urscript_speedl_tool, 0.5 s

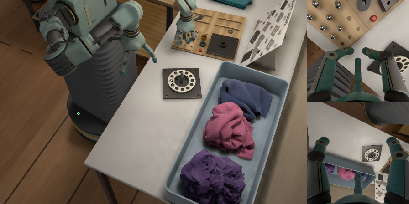R -97 994 863, 0 100 0, 55 0 83, 142, tips 0 -82 147, 71 41 147, -71 41 147. L 135 1237 1199, 0 100 0, 86 0 -51, 25, tips 0 21 146, 18 -10 146, -18 -10 146. Base. Camera 2110, -2 83 55, 100 2 0

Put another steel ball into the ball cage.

speedl(in_tool([0.000, 0.002, 0.000, 0.00, 0.00, 0.00]), a=5) # right
rq_move(0) # right
set_thumb([0.000, 0.000, 0.000]) # right
set_index([0.000, 0.000, 0.000]) # right
set_middle([0.000, 0.000, 0.000]) # right
speedl(in_tool([0.118, -0.027, 0.080, 0.00, -0.01, -0.26]), a=5) # left
rq_move(210) # left
set_thumb([0.000, 0.000, 0.000]) # left
set_index([0.000, 0.000, 0.000]) # left
set_middle([0.000, 0.000, 0.000]) # left
set_base([0.000, 0.000, 0.000])
